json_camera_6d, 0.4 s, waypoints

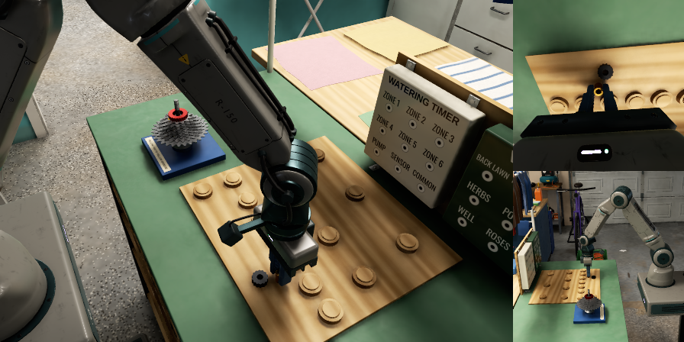R 40 168 664, -1 74 67, -49 -59 64, 16. Base. Camera 1461, 1 -74 -67
{"arm": {"position": [0.040, 0.168, 0.664], "rotation": [-0.869, 0.325, -0.374, -0.495, -0.588, 0.640], "gripper": 0.016}, "base": [0.000, 0.000, 0.000]}

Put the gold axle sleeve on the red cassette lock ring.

{"arm": {"position": [0.042, 0.115, 0.618], "rotation": [-0.871, 0.322, -0.372, -0.492, -0.591, 0.640], "gripper": 0.009}, "base": [0.000, 0.000, 0.001]}
